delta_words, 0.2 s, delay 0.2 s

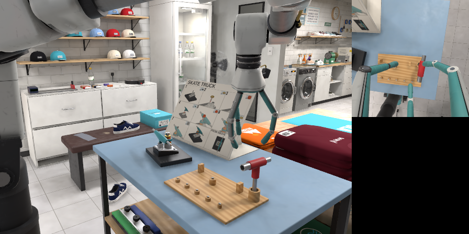R 195 256 734, 6 99 13, 20 12 -97, 79, tips 0 -46 200, 40 23 200, -40 23 200. Base. Camera 437, 0 25 97, 100 0 0

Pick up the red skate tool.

R right 25 down 18 near 33 tipnear 8 ccw 20 tipleft 2 open 1t500500500i500500500m500500500 B500500500
